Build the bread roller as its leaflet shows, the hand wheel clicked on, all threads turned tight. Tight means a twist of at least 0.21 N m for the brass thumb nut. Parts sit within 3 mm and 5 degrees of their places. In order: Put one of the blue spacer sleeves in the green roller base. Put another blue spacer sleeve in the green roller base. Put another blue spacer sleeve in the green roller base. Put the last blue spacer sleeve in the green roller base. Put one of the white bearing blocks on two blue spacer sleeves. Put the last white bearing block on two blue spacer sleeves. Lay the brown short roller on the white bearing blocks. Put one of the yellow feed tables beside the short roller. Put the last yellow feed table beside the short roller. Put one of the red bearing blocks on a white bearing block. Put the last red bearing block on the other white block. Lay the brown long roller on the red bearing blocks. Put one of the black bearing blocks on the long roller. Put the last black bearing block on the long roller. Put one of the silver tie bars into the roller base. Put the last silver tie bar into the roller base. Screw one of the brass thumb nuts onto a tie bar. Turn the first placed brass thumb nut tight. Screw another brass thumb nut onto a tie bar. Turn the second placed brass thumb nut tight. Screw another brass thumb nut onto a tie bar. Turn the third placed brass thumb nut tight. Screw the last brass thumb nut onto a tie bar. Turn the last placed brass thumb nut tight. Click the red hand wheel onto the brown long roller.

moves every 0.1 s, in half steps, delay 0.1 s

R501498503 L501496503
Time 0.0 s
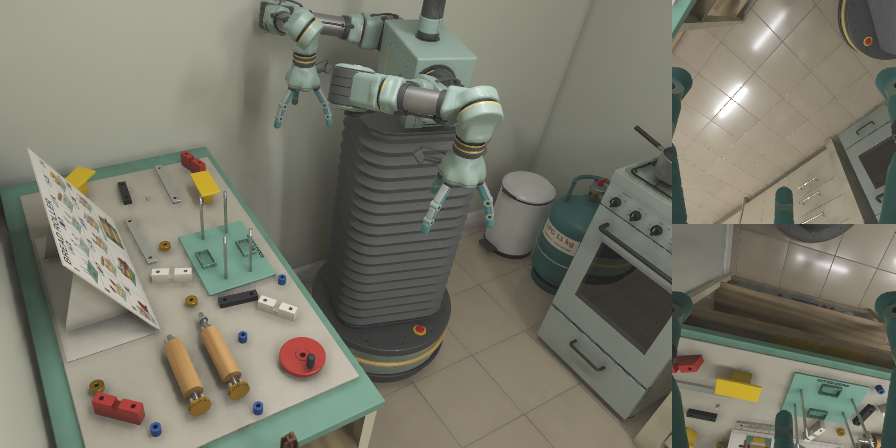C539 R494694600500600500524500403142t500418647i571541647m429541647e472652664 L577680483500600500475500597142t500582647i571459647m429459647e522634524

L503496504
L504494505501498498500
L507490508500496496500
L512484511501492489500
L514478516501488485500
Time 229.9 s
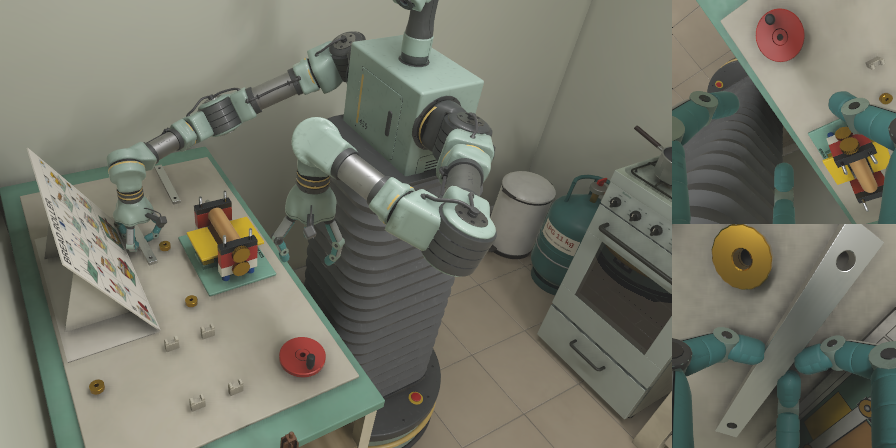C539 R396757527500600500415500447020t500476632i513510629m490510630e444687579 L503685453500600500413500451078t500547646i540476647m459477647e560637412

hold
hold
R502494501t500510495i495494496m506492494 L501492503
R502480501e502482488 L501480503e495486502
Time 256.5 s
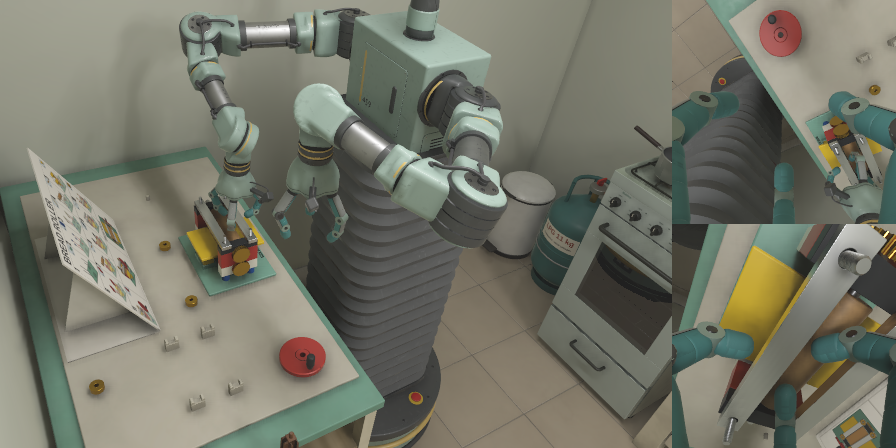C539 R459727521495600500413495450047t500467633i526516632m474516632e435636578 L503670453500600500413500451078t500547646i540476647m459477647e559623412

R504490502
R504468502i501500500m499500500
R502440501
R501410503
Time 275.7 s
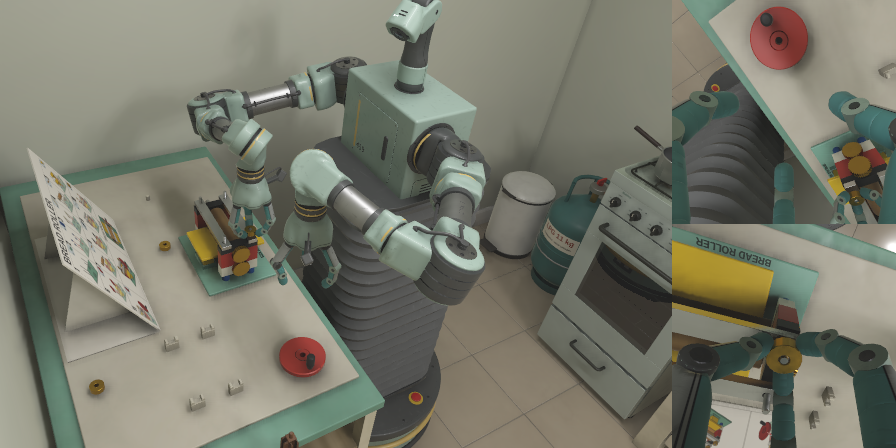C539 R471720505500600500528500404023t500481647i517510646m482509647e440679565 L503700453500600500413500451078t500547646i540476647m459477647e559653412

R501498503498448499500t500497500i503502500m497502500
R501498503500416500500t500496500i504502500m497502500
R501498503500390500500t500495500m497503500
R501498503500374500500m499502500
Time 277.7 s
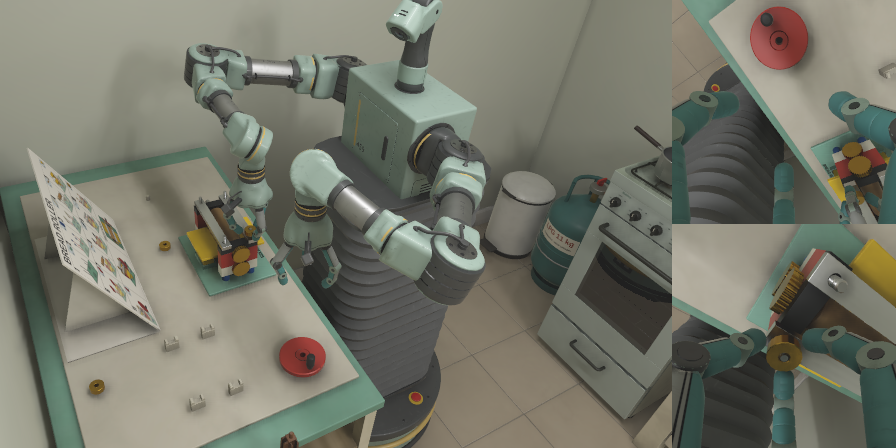C539 R471720505499600500423500563034t500475647i522513646m478513647e439648567 L503700453500600500413500451078t500547646i540476647m459477647e559653412

R501496503500368500500
R503496504501368498500
R503496504501368498500
R501498503498368499500
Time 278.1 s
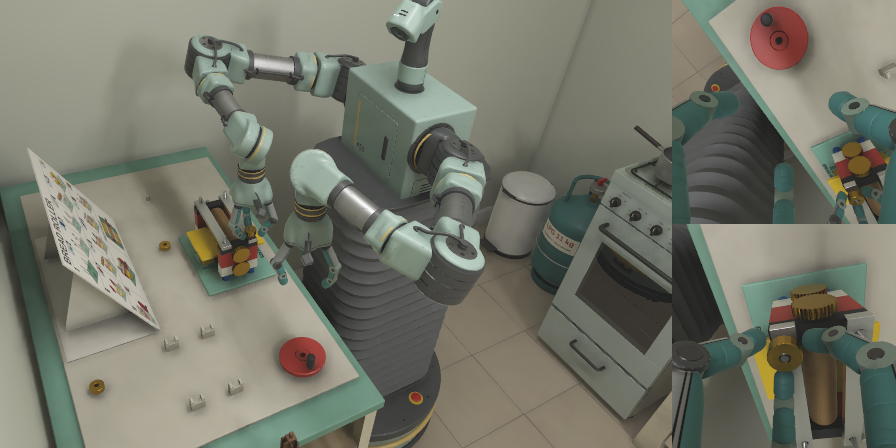C539 R471720505500600500400500497034t500475647i522513646m478513647e440643566 L503700453500600500413500451078t500547646i540476647m459477647e559653412

R501498503498368499500e503488499
R501498503500368500500
R501496503500368500500
R501498503500368500500
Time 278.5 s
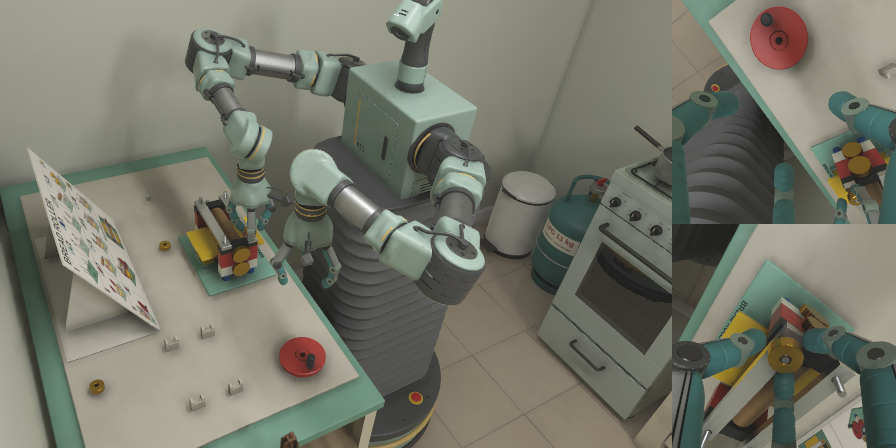C539 R471720505500600500434500425034t500475647i522513646m478513647e441640566 L503700453500600500413500451078t500547646i540476647m459477647e559653412

R501498503500374500500
R501498503500412500500
hold
R501498503500488500500
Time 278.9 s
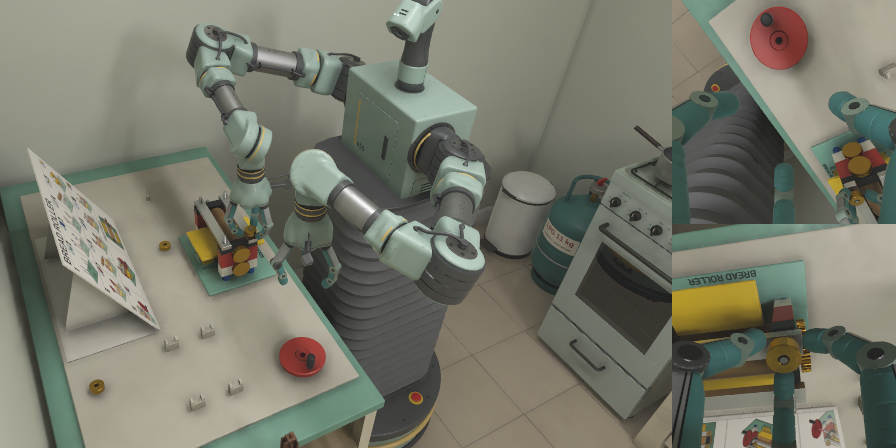C539 R471720505500600500497500400034t500475647i522513646m478513647e442637565 L503700453500600500413500451078t500547646i540476647m459477647e559653412

hold
hold
R500498504500504500500t500505500i497498500m504498500
R500498504500512500500t500506500i496498500m505497500
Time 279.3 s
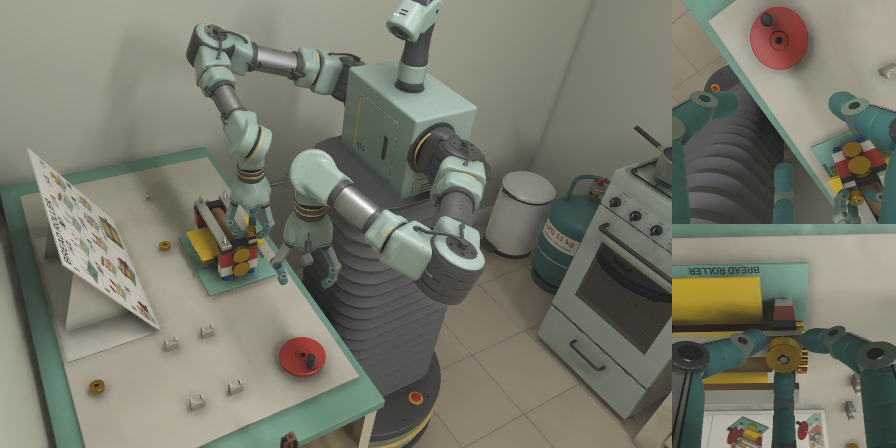C539 R471720505500600500497500400032t500477647i521512646m479512647e442637565 L503700453500600500413500451078t500547646i540476647m459477647e559653412

R500498504500530500500t500506500i496498500m505497500
R501498503500552500500t500506500i496498500m505497500
R501498503500582500500t500501499i496498500m501500499
R502498501500608500500t500504498i498499499m503498498
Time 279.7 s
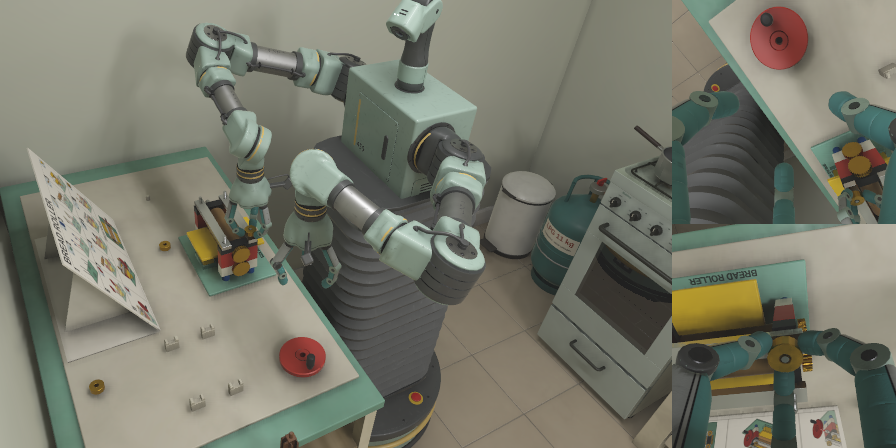C539 R471720505500600500476500403024t500481648i518510647m483510648e442638566 L503700453500600500413500451078t500547646i540476647m459477647e559653412

R502498501499626502500t500508496i493496496m508495495
R501498503499632502500t500510496i490495495m511493495
R501498503499632502500t500510496i490495495m511493495
R499496502500632500500t500511495i488495494m511492494
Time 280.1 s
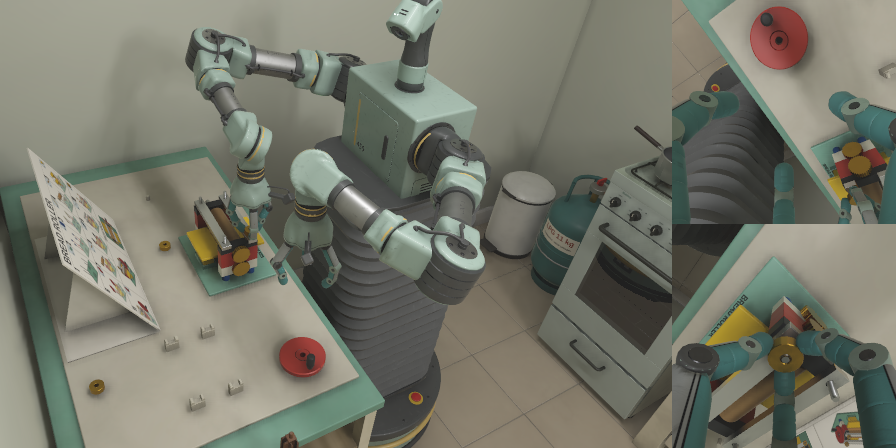C539 R471720505500600500416500446022t500482647i517509646m484510646e441641566 L503700453500600500413500451078t500547646i540476647m459477647e559653412

R499498502500632500500t500509496i490496496m509494496e491532504
R499498502499632502500
R499498502499632502500t500510496i489495495m510493495
R498498504499632502500t500512495i487494494m512492494
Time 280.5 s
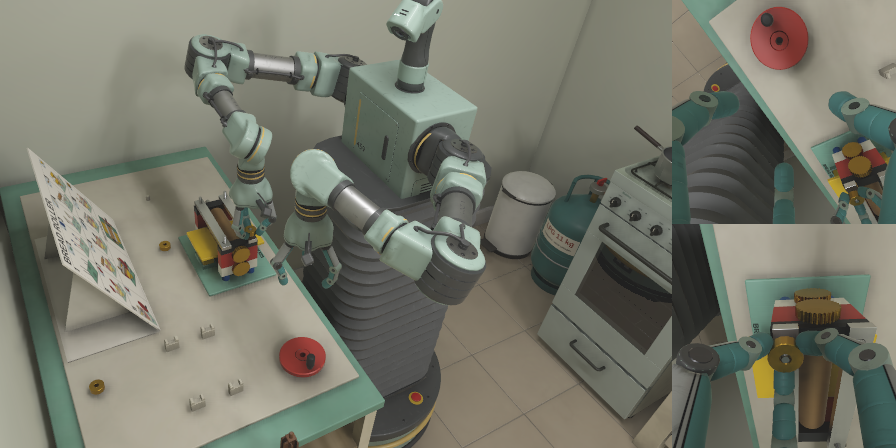C539 R471720505500600500403500525022t500482647i517509646m484510646e440646566 L503700453500600500413500451078t500547646i540476647m459477647e559653412

R498498504500632500500t500513494i486494493m513491493
R500498504500632500500m513492493
R500496504500632500500
R500498504500632500500
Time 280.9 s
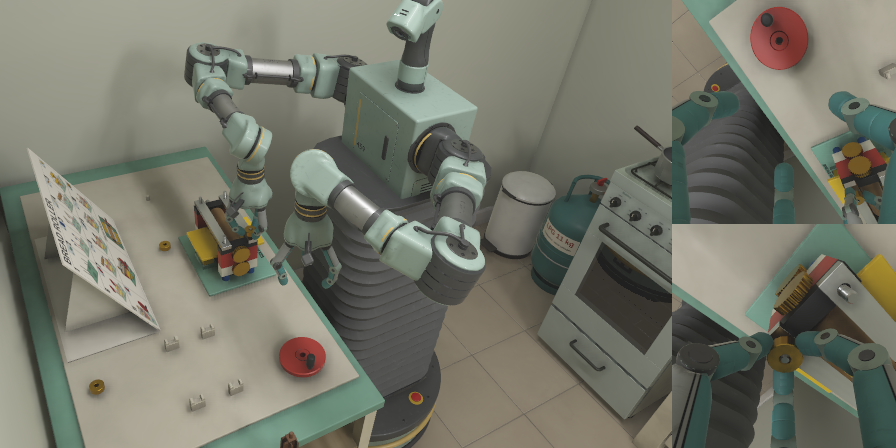C539 R471720505500600500461500592021t500482647i517509646m484509646e439651567 L503700452500600500413500451078t500547646i540476647m459477647e559653412

R500498504502632501500
R502498505502632501500e496540498
R502496505502632501500
R502498505500632500500
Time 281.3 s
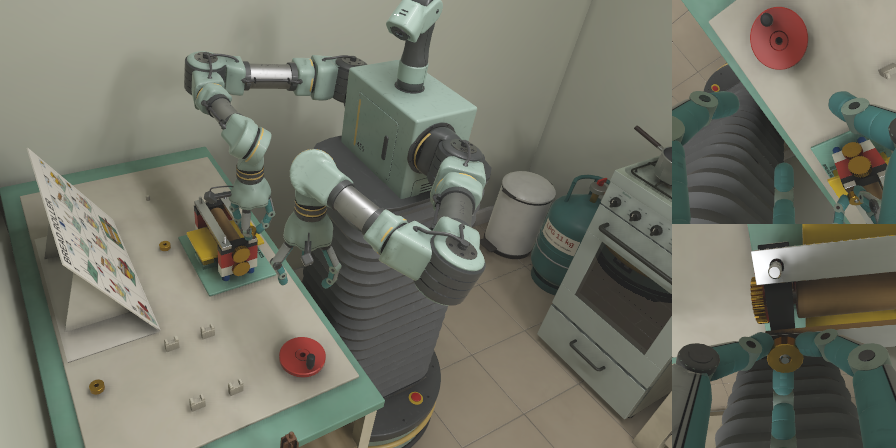C539 R471720505500600500530499595021t500482647i517509646m484509646e438658567 L503700452500600500413500451078t500547646i540476647m459477647e559652412

R502498505500632500500
R502496505500632500500
R502496505502632501500
R503498506502632501500
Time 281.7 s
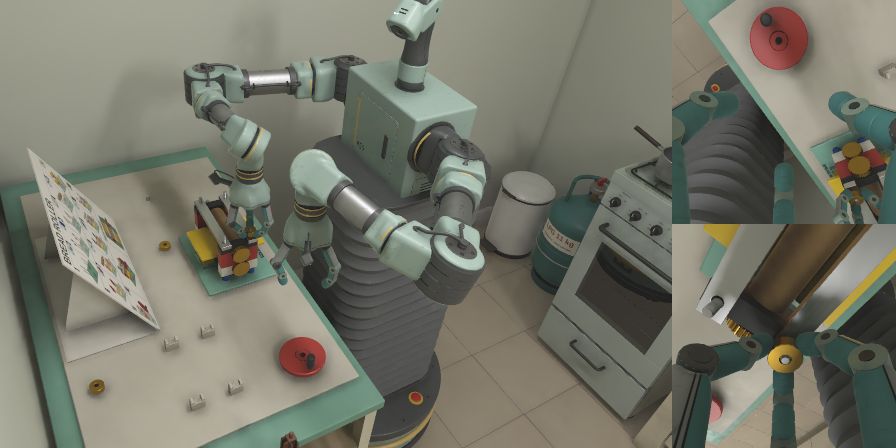C539 R470720505501600500590499543021t500482647i516510646m483509646e438664567 L503700453500600500413500451078t500547646i540476647m459477647e559653412

R504498505502632501500
R504496505500630500500
R503498504500630500500
R503498504500630500500e507550495
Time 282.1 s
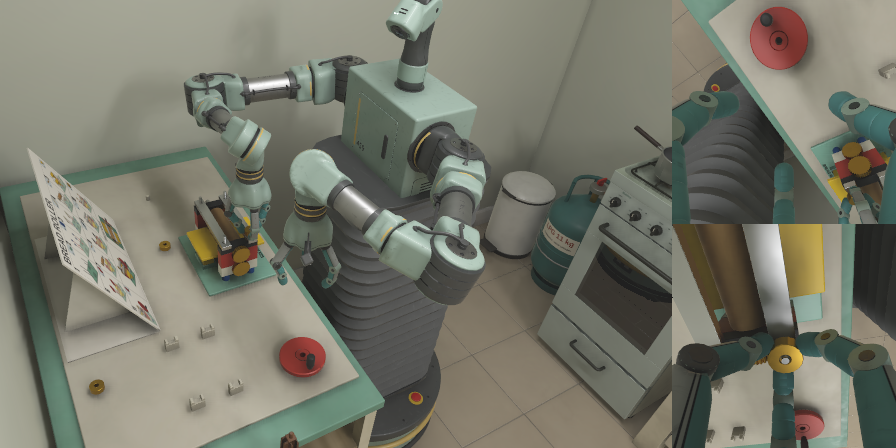C539 R470720505501600500589499455021t500482647i516510646m483509646e438671567 L503700453500600500413500451078t500547646i540476647m459477647e559653412

R504498502500632500500
R504498502500632500500t500509497i491495496m510495496
R504498502500632500500t500510496i490494495m511494495
R504498502500624500500t500511495i489493494m512493494
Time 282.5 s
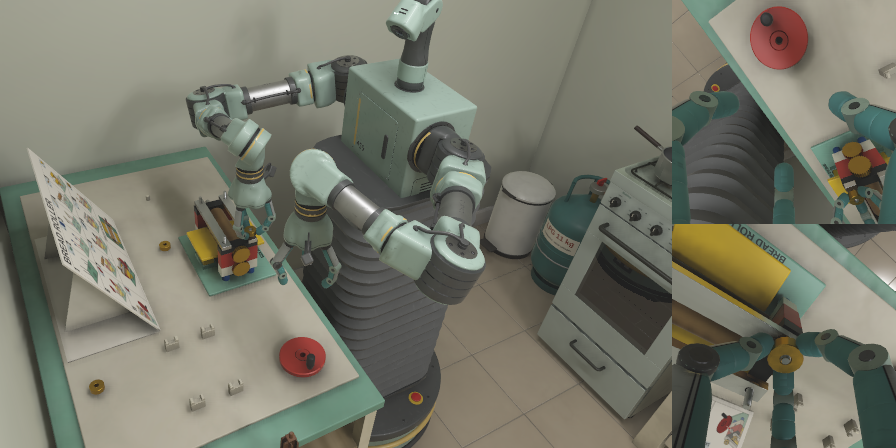C539 R470720505501600500537500407022t500482647i517510646m483509647e440679566 L503700453500600500413500451078t500547646i540476647m459477647e559653412

R502498501500586500500t500512494i487493493m514492493
hold
R502496501500512500500
Rm513492493
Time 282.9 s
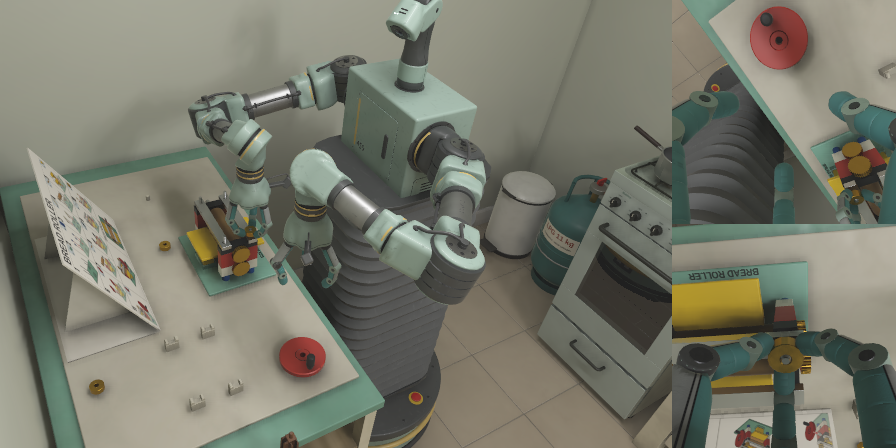C539 R470720506501600500490500400021t500482647i517509646m484509646e441682565 L503700453500600500413500451078t500547646i540476647m459477647e559653412

hold
Rt500509496i490495495m510494495
R502498501500494500500t500503499i496498499m504498499
R502498501500486500500t500499500i501500500m499501500
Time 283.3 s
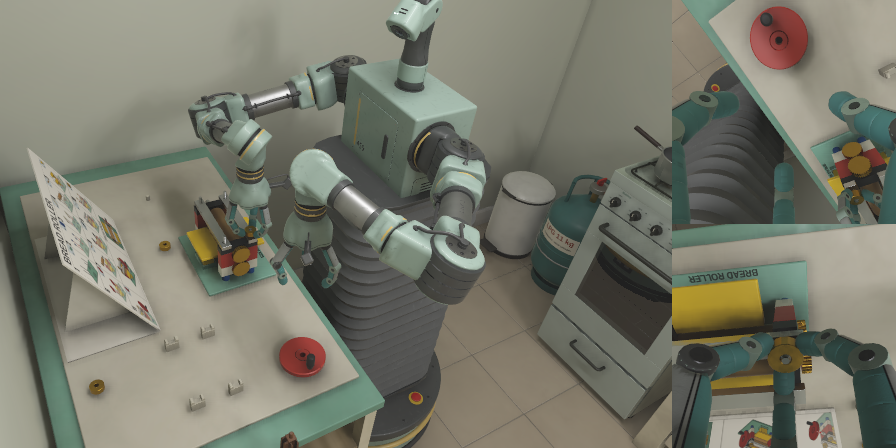C539 R470720505501600500489500401022t500482647i517509646m484509646e441682565 L503700453500600500413500451078t500547646i540476647m459477647e559653412

R502498501500470500500t500498500i502501500m498501500
R501498503498448499500t500497500i503502500m498502500
R501498503498418499500t500497500i504502500m497503500
R501496503497392501500t500496499i503502500m497503499
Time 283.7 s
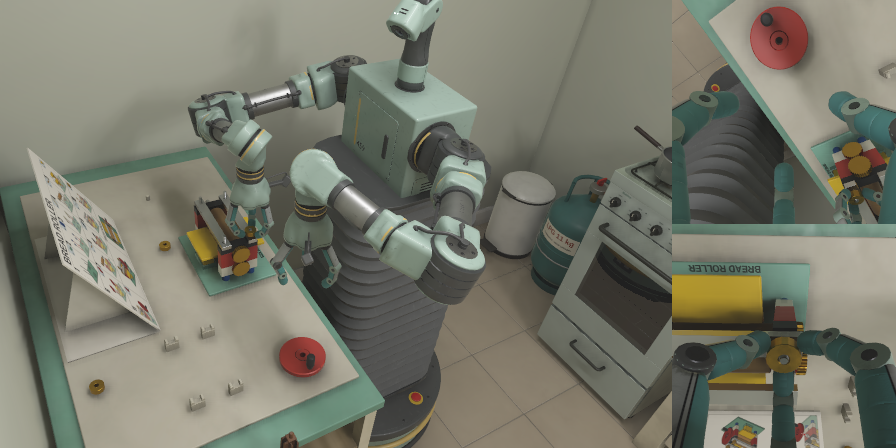C539 R471720505501600500512500401028t500478647i519511646m481511647e440680566 L503700453500600500413500451078t500547646i540476647m459477647e559653412

R501496503499376502500
R501496503500370500500t500498500m499500500
R501498503500368500500
R501498503500370500500e495468506
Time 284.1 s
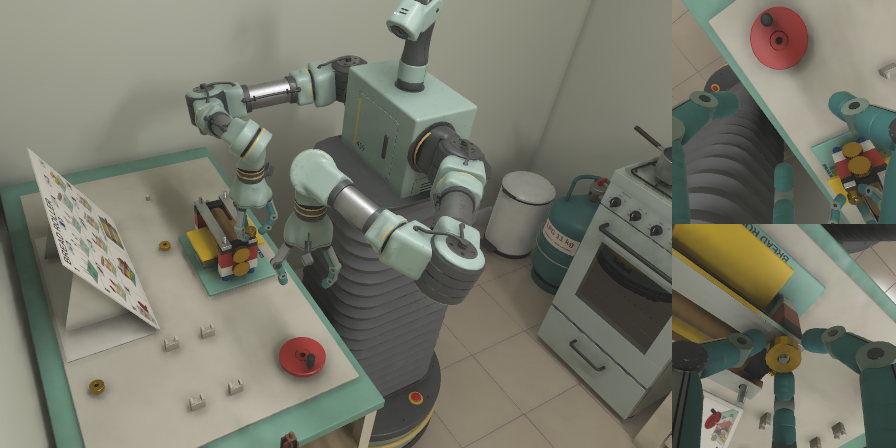C539 R471720505501600500583500444034t500475647i522512646m478513646e438672567 L503700453500600500413500451078t500547646i540476647m459477647e559653412

R500498504500370500500
R500498504500370500500
R501498503500368500500
R501496503500368500500
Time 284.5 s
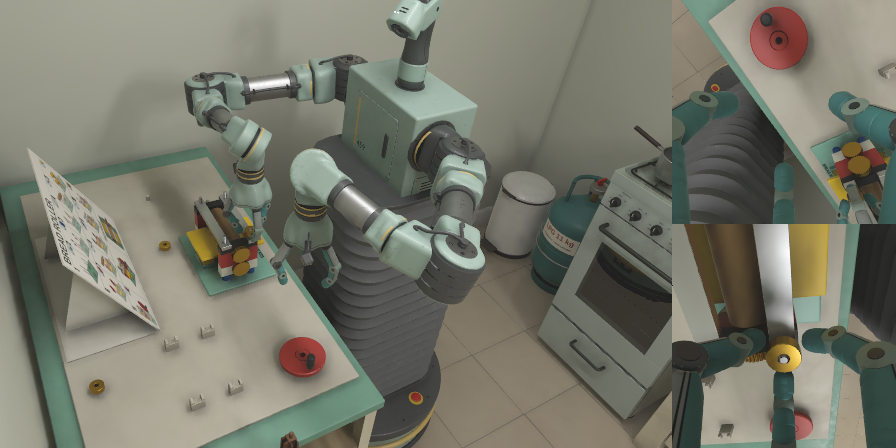C539 R470720505500600500599500512034t500475647i522512646m478512647e438665567 L503700453500600500413500451078t500547646i540476647m459477647e559652412

R501496503500368500500
R501498503500370500500
R503498504499370497500
R503498504499370497500
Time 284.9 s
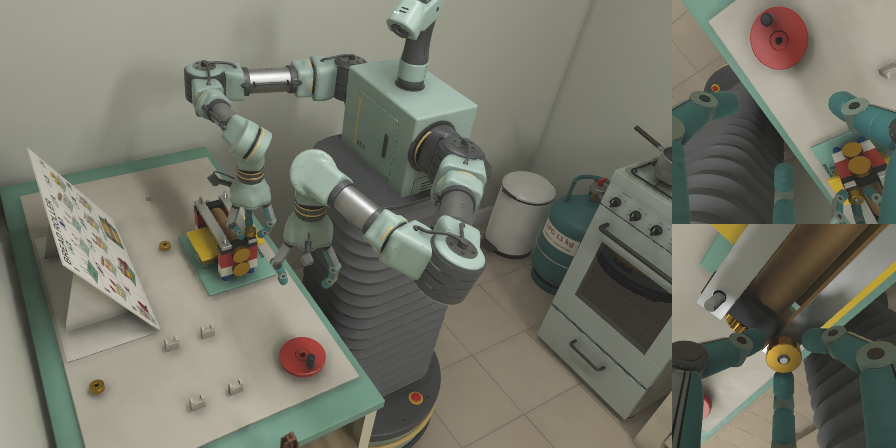C539 R470720505500600501560500580034t500475647i522512646m478512647e438657567 L503700453500600500413500451078t500547646i540476647m459477647e559652412

R501496503500370500500e503476499
R501498503500368500500
R501498503500368500500
R501496503498368499500
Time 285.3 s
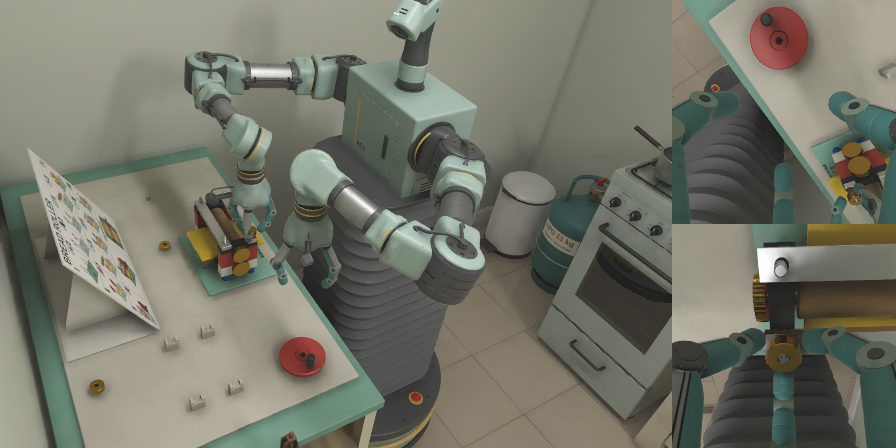C539 R471721505500600501483499598034t500475647i522512646m478512647e439653567 L503700453500600500413500451078t500547646i540476647m459477647e559653412

R501496503498370499500
R501498503500370500500
R500498504500370500500
R501496503500368500500
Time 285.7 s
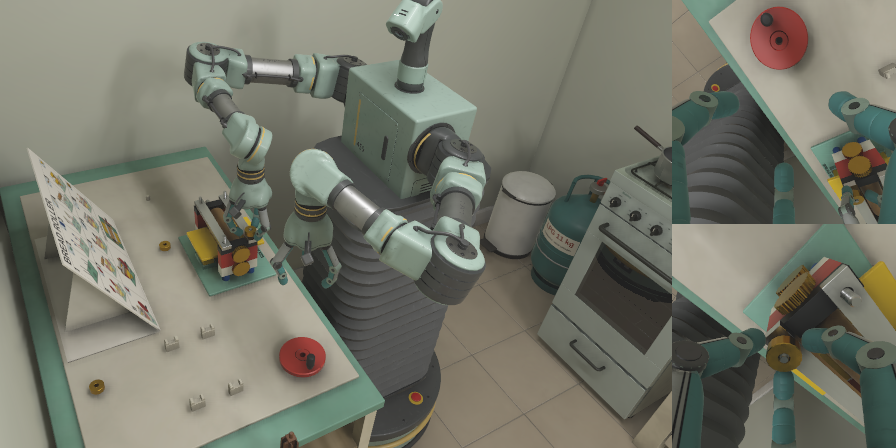C539 R471720505500600500417500555034t500475647i522512646m478512647e439647566 L503700453500600500413500451078t500547646i540476647m459477647e559653412

R503498504500368500500
R501498503500368500500
R501498503498368499500
R501496503498370499500
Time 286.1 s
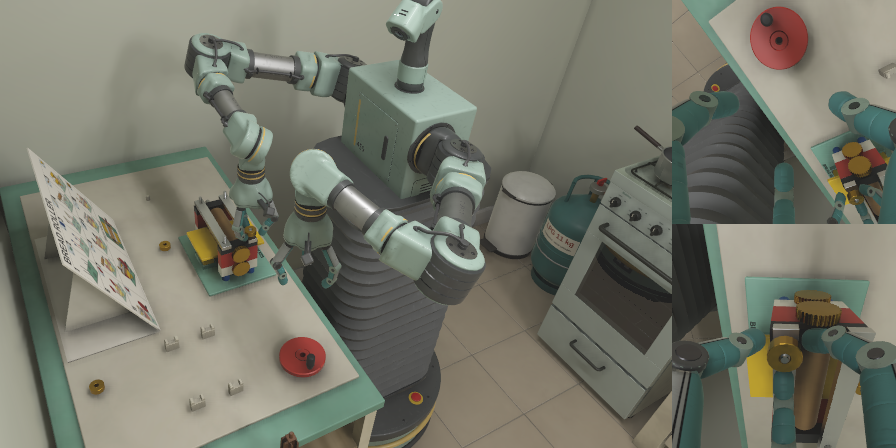C539 R471720505499600500403499477034t500475647i522512646m478512647e441642566 L503700453500600500413500451078t500547646i540476647m459477647e559653412

R501498503500370500500
R501498503500370500500
R501498503500368500500
R501498503500376500500
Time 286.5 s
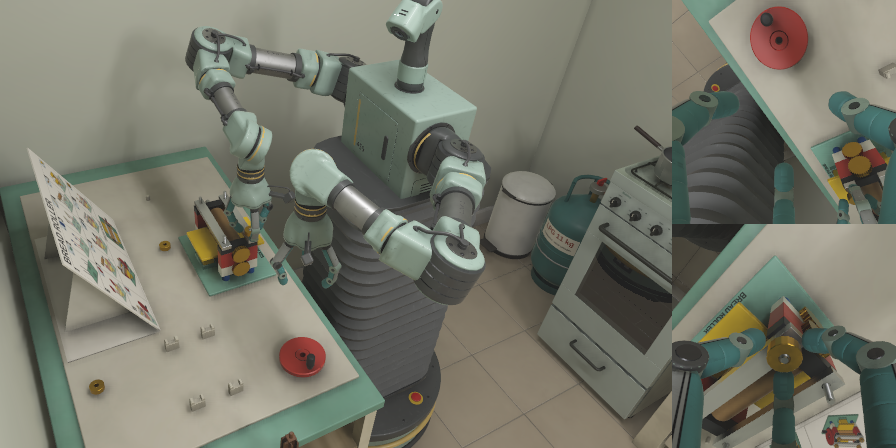C539 R471720505500600499458500409034t500475647i522512646m478512647e442639566 L503700453500600500413500451078t500547646i540476647m459477647e559653412

R501496503500414500500
R501498503500456500500
hold
hold
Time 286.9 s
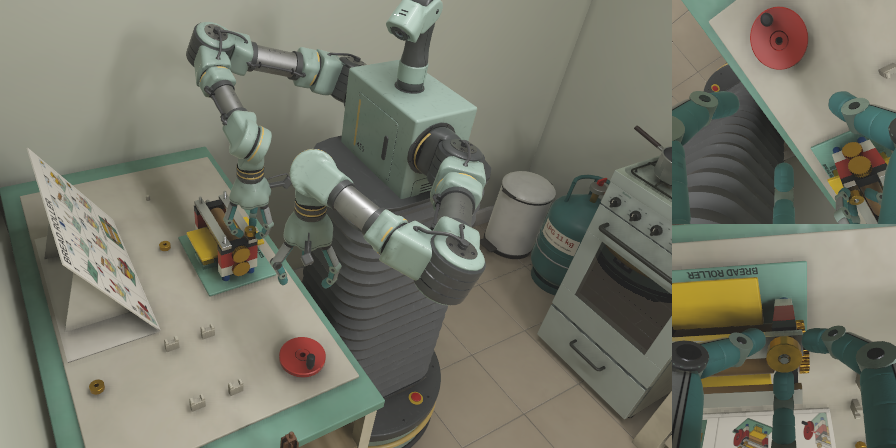C539 R471720505500600500496500400034t500475647i522512646m478512647e442637565 L503700453500600500413500451078t500547646i540476647m459477647e559653412

hold
R503496504500506500500t500505500i497498500m504498500
R503496504500512500500t500506500i496498500
R503498504500530500500t500506500m505498500
